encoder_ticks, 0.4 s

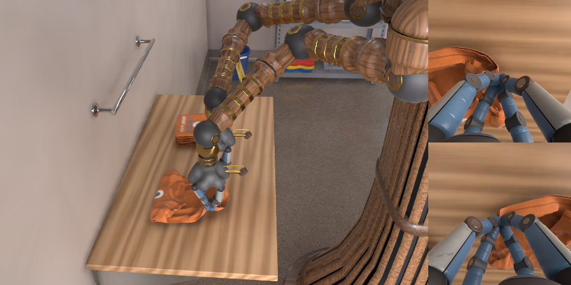R joints 40 77 -117 111 67 -70 34, 559 -122 80, 0 0 -100, 72 69 0, 3, tips 0 -10 181, 14 0 180, 0 12 180, -11 -1 181. L joints -67 82 120 107 -72 -64 -92, 575 79 79, 0 0 -100, -69 72 0, 2, tips 0 8 180, 10 0 179, 0 -14 178, -7 -3 182. Torso joints 456. Base. Camera 471 1145 1080, 6 -82 -57, -100 -6 -3
2499,2928,720,3308,2814,1247,2436,3,0,-10,181,14,0,180,0,12,180,-11,-1,181,1281,2984,3408,3262,1226,1314,1002,2,0,8,180,10,0,179,0,-14,178,-7,-3,182,456,0,0,2048

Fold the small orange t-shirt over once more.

2492,2952,756,3289,2860,1235,2403,0,0,18,161,-23,0,153,0,-23,153,29,0,151,1299,3005,3376,3251,1191,1290,1014,0,0,-21,161,-25,0,153,0,18,155,36,0,152,456,0,0,2048
